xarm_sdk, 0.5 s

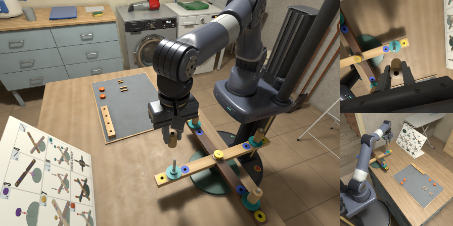R 568 328 244, 0 0 -100, 100 2 0, 25. Base. Camera 696 637 636, -26 -69 -67, -94 34 2
arm.set_servo_cartesian([567.7, 327.6, 243.6, -179.8, 0.1, 91.3])
arm.set_gripper_position(192)
base.move(0.0, 0.0, 0.0)

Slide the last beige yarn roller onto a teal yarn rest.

arm.set_servo_cartesian([565.5, 350.2, 242.7, -180.0, -0.2, 92.9])
arm.set_gripper_position(0)
